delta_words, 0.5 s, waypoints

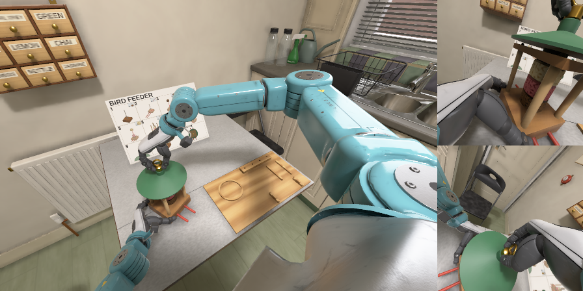R -182 402 374, 1 100 0, -100 1 -8, 14, tips 15 34 123, 22 63 125, 4 63 125. L -208 594 340, 46 54 70, 84 1 -55, 96, tips 15 15 120, 22 -107 123, 5 -106 126. Base. Head -45 41. Camera 1369, 0 65 76, 100 0 0

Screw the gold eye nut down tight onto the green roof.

R left 4 near 1 tipaway 1 cw 51 close 14t501507498i499494498m500497498 L down 1 tipaway 0 close 4t499495501i497509502m500508501 B500500500 E501500
